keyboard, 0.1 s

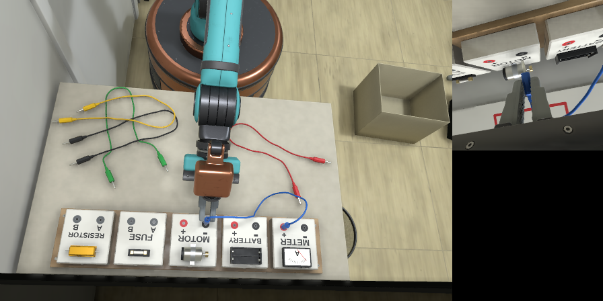R 46 700 132, -3 48 -88, 100 0 -3, 11. Camera 789, 11 92 36, 99 -12 0

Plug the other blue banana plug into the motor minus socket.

> f3 x10
